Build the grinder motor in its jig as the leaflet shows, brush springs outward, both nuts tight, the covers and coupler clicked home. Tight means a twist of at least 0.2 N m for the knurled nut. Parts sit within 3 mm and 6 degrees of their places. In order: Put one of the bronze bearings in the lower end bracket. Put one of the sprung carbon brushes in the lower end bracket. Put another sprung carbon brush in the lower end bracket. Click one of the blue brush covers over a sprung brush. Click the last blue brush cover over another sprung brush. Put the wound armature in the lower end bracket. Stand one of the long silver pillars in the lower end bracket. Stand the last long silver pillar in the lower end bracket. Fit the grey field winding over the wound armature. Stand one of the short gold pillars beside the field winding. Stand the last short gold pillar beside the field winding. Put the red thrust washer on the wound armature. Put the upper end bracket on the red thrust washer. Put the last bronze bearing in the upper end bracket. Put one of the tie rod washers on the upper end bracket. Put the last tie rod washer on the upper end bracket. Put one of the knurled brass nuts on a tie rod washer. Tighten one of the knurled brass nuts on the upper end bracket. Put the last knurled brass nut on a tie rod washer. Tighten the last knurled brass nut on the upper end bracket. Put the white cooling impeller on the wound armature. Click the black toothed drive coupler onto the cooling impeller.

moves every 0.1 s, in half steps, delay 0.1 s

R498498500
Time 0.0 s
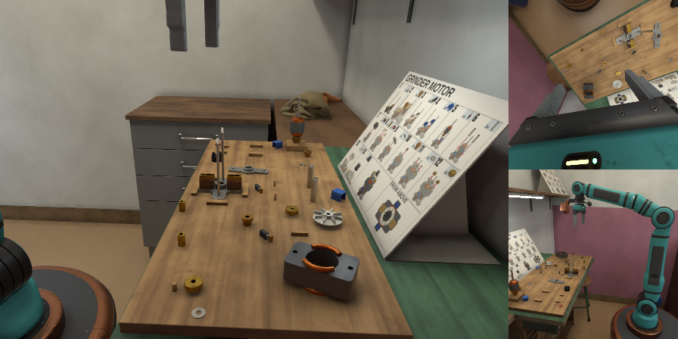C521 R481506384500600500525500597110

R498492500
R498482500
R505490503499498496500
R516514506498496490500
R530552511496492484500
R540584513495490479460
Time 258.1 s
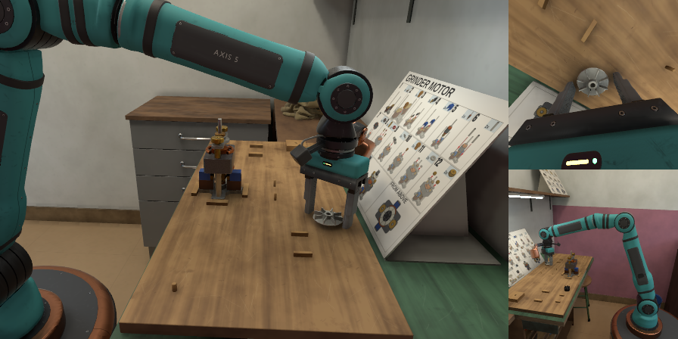C521 R538582395500600500424500565061

hold
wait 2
R496484501502502499500
R491466505502506499500
R473440515499514498500
R453424526499524499500
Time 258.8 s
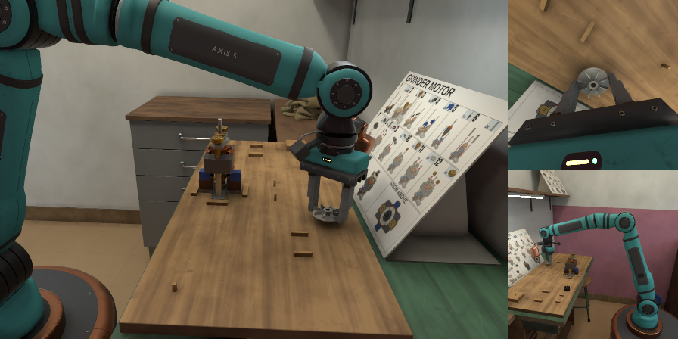C521 R537579395500600500426500567054

R435414536500530500500
R427414540500534500500
R423418544501536501500
R422422545499536502500
R420424546502536501500
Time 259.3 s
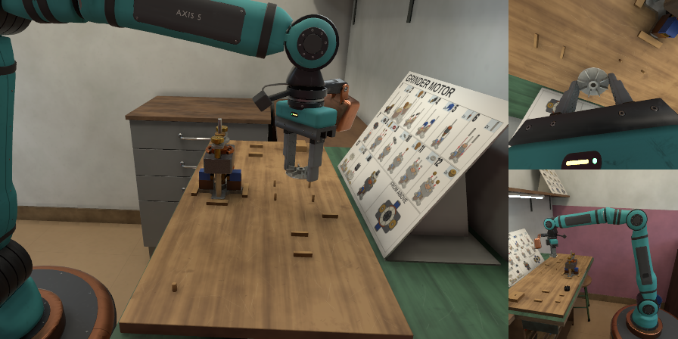C521 R523561404500600500444500583054

R419426546500538500500
R415428547502538501500
R415432548499538502500
R414434547499536502500
R416436550500536500500
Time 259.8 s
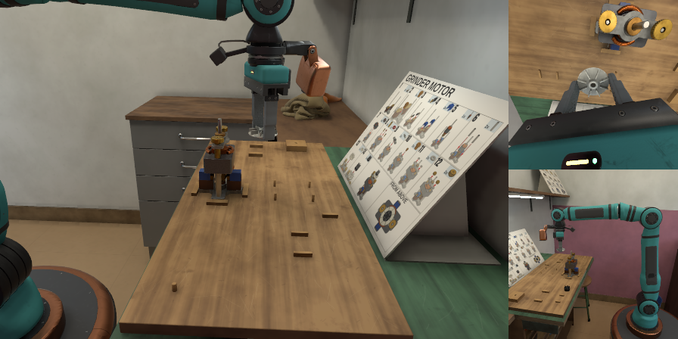C521 R505545414500600499471500596054

R415442547502536501500
R419452546502536500500
R431470538500530502500
R445488531500524500500
R467506517
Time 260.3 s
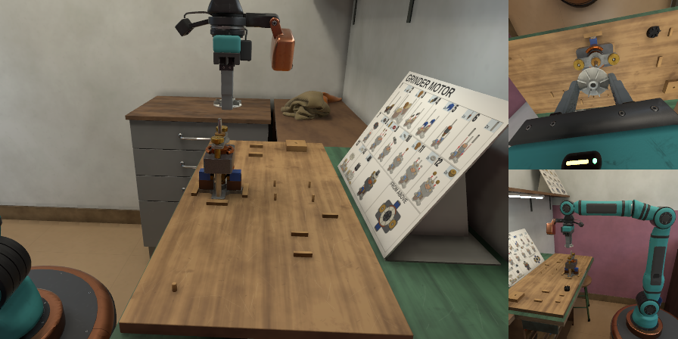C521 R488535425499600499497501600054

R484516508502506500500
R494512502
R498506500
hold
hold
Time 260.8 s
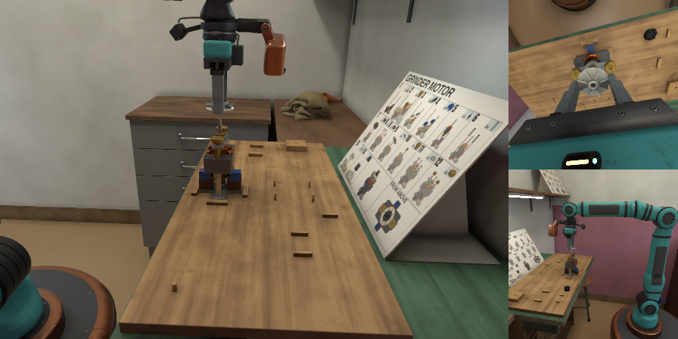C521 R485538426499600500501500600054

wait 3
R496504500
R494512500500502500500
R494516500
R496516500
R498512498500500500500
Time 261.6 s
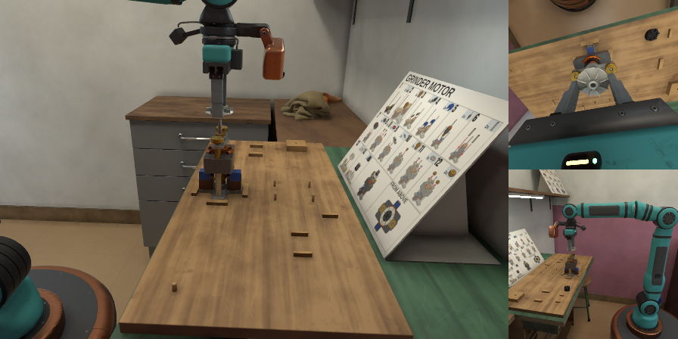C521 R485540426499600500502500600054

R498508498
hold
R498500500
hold
hold
R498508500
